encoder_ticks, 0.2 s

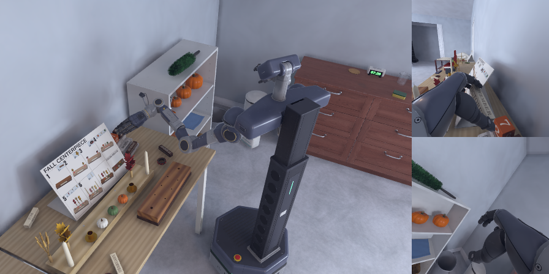R joints 47 31 -14 120 28 -71 -4, 526 -375 305, 66 -6 -75, 73 -16 66, 70, tips 15 4 125, 24 89 125, 6 90 125, -10 40 66, -21 39 60. L joints 26 55 -26 53 -53 -92 119, 600 560 209, 38 67 -64, 58 -71 -40, 92, tips 15 10 124, 21 -88 127, 4 -106 125, -13 -104 122, -28 -96 106. Torso joints 545. Base. Camera -832 1118 1355, 61 -49 -63, -59 -81 6
2578,2399,1883,3411,2367,1237,2007,70,15,4,125,24,89,125,6,90,125,-10,40,66,-21,39,60,2342,2670,1757,2653,1446,1006,3407,92,15,10,124,21,-88,127,4,-106,125,-13,-104,122,-28,-96,106,545,0,0,2048

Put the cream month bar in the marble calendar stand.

2578,2399,1883,3411,2367,1237,2007,70,15,4,125,24,90,125,6,90,125,-10,40,66,-21,39,59,2311,2656,1770,2583,1459,1074,3536,77,13,-7,127,21,-88,128,5,-93,126,-12,-96,123,-28,-97,107,545,0,0,2048
